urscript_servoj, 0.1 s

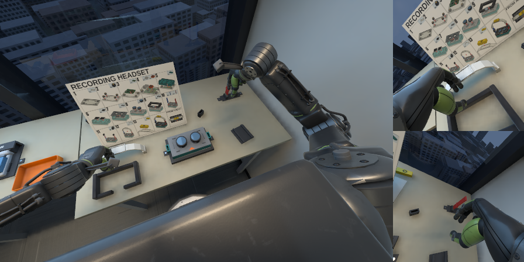R joints 32 51 -20 123 36 -101 52, 461 -319 213, 1 0 -100, 94 -33 1, 26, tips 15 26 124, 24 68 125, 7 67 125, -10 40 66, -21 39 59. L joints 52 68 -86 134 18 -68 82, 379 231 82, 5 0 -100, -100 -1 -5, 26, tips 15 -26 124, 24 -68 125, 6 -67 126, -10 -40 66, -21 -39 60. Torso joints 448. Base. Head -20 58. Camera 82 -25 622, 50 -18 -85, -34 -94 0
servoj([0.5576, 0.8898, -0.3482, 2.1388, 0.6231, -1.7556, 0.9002]) # right
rq_move(185) # right
set_thumb([0.015, 0.026, 0.124]) # right
set_index([0.024, 0.068, 0.125]) # right
set_middle([0.007, 0.067, 0.125]) # right
set_ring([-0.010, 0.040, 0.066]) # right
set_little([-0.021, 0.039, 0.059]) # right
servoj([0.9146, 1.1813, -1.5034, 2.3369, 0.3099, -1.1871, 1.4266]) # left
rq_move(186) # left
set_thumb([0.015, -0.026, 0.124]) # left
set_index([0.024, -0.068, 0.125]) # left
set_middle([0.006, -0.067, 0.126]) # left
set_ring([-0.010, -0.040, 0.066]) # left
set_little([-0.021, -0.039, 0.060]) # left
set_torso([0.448])
set_base([0.000, 0.000, 0.0000])
set_head([-0.3471, 1.0105])

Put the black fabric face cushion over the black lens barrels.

servoj([0.5630, 0.8854, -0.3527, 2.1354, 0.6207, -1.7582, 0.8995]) # right
set_ring([-0.010, 0.040, 0.067]) # right
servoj([0.9139, 1.1729, -1.5112, 2.3044, 0.3466, -1.1640, 1.4062]) # left
rq_move(167) # left
set_middle([0.007, -0.081, 0.129]) # left
set_base([0.000, 0.000, 0.0003])
